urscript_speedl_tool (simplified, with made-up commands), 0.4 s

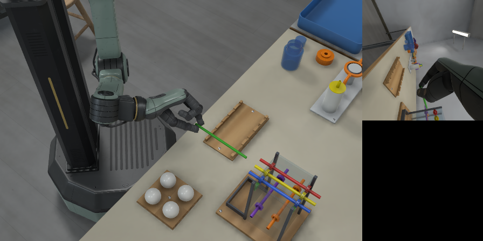R 34 999 730, 70 66 -28, 62 -38 68, 0, tips 19 45 148, 22 68 150, 8 53 85, -13 49 76. Base. Camera 1903, -1 80 60, 100 1 0

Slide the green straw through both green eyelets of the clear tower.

speedl(in_tool([-0.130, -0.103, -0.040, -0.21, 0.00, 0.21]), a=5)
rq_move(255)
set_thumb([0.000, 0.000, 0.000])
set_index([0.000, 0.000, 0.000])
set_middle([0.000, 0.000, 0.000])
set_ring([0.000, 0.000, 0.000])
set_base([0.000, 0.000, 0.000])
